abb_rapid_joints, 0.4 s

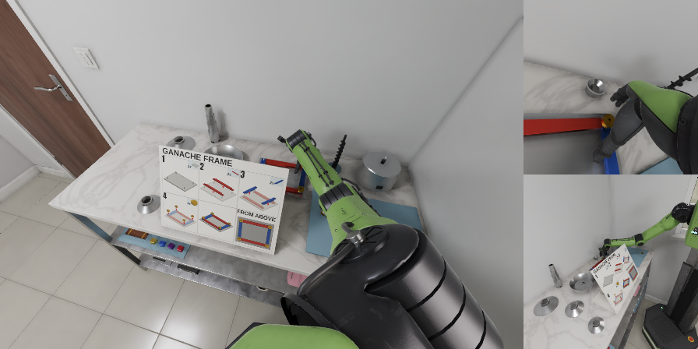R joints 27 39 57 -76 69, 502 -597 39, 0 0 -100, 9 -100 0, 96, tips 15 -11 123, 23 105 124, 5 100 125, -10 40 66. Torso joints 797. Base. Head -38 48. Camera 112 -49 690, 53 -41 -74, -62 -79 0
MoveAbsJ [26.8,38.9,57.4,-75.5,69.4], vmax, fine, tool0;
g_MoveTo 96.0;
Set_thumb [14.8,-11.5,123.2];
Set_index [23.1,105.0,124.3];
Set_middle [5.4,100.3,125.2];
Set_ring [-9.9,40.3,65.9];
Set_torso [796.8];
Set_base [0.0,0.0,0.0];
Set_head [-38.0,48.1];

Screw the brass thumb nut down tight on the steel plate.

MoveAbsJ [26.8,38.9,57.3,-75.4,69.4], vmax, fine, tool0;
g_MoveTo 75.1;
Set_thumb [14.9,2.3,124.4];
Set_index [23.5,89.5,125.6];
Set_middle [6.1,91.6,125.3];
Set_ring [-9.9,40.3,66.0];
